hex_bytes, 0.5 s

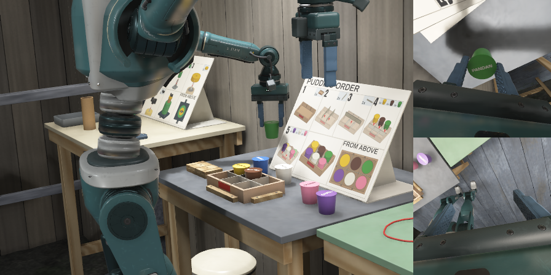R 201 192 1304, 0 100 0, 21 0 -98, 110. L 176 447 2099, 0 100 1, -96 0 26, 49. Base. Camera 1367, -1 22 97, 100 6 0

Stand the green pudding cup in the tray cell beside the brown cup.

800800800800800800000CF2A2680A800800800978800800800
